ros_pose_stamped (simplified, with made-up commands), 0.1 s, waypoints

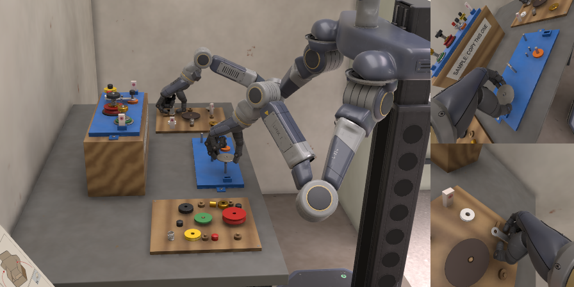R 574 -396 0, 0 0 -100, 100 0 0, 16, tips 18 25 106, 17 68 108, 6 44 75, -10 40 66, -21 39 60. L 428 98 55, 0 1 -100, -82 58 1, 47, tips 15 -15 124, 24 -77 125, 6 -77 125, -10 -43 56, -22 -41 51. Base. Camera 587 1461 693, -9 -91 -40, -100 9 2
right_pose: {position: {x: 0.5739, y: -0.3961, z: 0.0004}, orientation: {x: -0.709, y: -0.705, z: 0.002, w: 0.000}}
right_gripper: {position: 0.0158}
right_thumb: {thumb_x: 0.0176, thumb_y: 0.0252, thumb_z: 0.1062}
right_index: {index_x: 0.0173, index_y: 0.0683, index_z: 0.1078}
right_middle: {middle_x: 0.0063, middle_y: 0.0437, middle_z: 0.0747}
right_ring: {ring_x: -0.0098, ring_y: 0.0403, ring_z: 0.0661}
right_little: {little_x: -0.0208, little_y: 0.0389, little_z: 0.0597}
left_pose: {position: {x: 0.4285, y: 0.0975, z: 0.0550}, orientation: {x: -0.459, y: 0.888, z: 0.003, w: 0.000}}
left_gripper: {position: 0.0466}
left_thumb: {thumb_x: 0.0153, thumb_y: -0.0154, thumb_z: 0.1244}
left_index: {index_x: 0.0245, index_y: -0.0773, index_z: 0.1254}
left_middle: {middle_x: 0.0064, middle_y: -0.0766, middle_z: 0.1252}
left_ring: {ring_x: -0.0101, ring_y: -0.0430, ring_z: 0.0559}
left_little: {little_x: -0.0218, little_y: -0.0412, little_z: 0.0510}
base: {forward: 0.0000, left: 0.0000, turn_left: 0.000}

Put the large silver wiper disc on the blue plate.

right_pose: {position: {x: 0.5743, y: -0.3958, z: 0.0009}, orientation: {x: -0.704, y: -0.710, z: -0.001, w: -0.001}}
right_gripper: {position: 0.0150}
right_thumb: {thumb_x: 0.0169, thumb_y: 0.0255, thumb_z: 0.1061}
right_index: {index_x: 0.0172, index_y: 0.0684, index_z: 0.1071}
right_middle: {middle_x: 0.0063, middle_y: 0.0438, middle_z: 0.0741}
right_ring: {ring_x: -0.0096, ring_y: 0.0403, ring_z: 0.0659}
right_little: {little_x: -0.0208, little_y: 0.0388, little_z: 0.0589}
left_pose: {position: {x: 0.4281, y: 0.0969, z: 0.0515}, orientation: {x: -0.462, y: 0.887, z: -0.002, w: -0.001}}
left_gripper: {position: 0.0322}
left_thumb: {thumb_x: 0.0162, thumb_y: -0.0293, thumb_z: 0.1225}
left_index: {index_x: 0.0236, index_y: -0.0698, index_z: 0.1245}
left_middle: {middle_x: 0.0063, middle_y: -0.0702, middle_z: 0.1242}
left_ring: {ring_x: -0.0102, ring_y: -0.0432, ring_z: 0.0558}
left_little: {little_x: -0.0210, little_y: -0.0404, little_z: 0.0519}
base: {forward: 0.0006, left: -0.0007, turn_left: 0.001}
